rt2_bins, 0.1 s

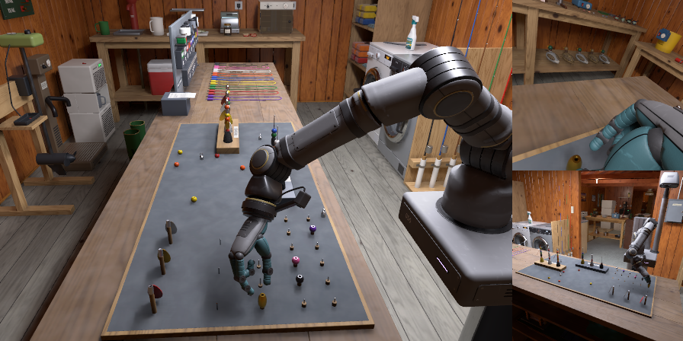R 538 160 59, -26 36 -90, 82 58 0, 14, tips 13 21 104, 13 58 105, 5 37 62. Base. Camera 571 638 535, -5 -88 -46, -100 6 0

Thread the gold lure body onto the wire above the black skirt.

0 128 130 124 128 128 128 213 128 128 128 128 128 128 128 128 128 128 128 128
